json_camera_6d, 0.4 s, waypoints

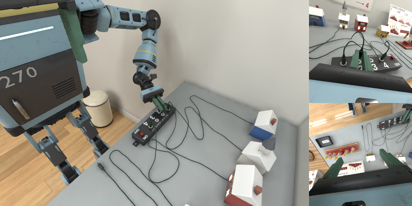R -157 -47 205, -2 74 67, 61 -53 59, 110. L 39 23 720, 53 72 -45, -84 35 -41, 11. Base. Camera 1390, 2 -74 -67
{"right": {"position": [-0.157, -0.047, 0.205], "rotation": [-0.791, -0.421, 0.444, 0.612, -0.526, 0.591], "gripper": 0.110}, "left": {"position": [0.039, 0.023, 0.720], "rotation": [0.138, -0.596, -0.791, -0.839, 0.354, -0.413], "gripper": 0.011}, "base": [0.000, 0.000, 0.000]}

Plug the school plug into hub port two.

{"right": {"position": [-0.157, -0.046, 0.205], "rotation": [-0.791, -0.421, 0.444, 0.612, -0.526, 0.591], "gripper": 0.110}, "left": {"position": [0.037, 0.033, 0.727], "rotation": [0.138, -0.596, -0.791, -0.839, 0.354, -0.413], "gripper": 0.000}, "base": [0.000, 0.000, 0.000]}
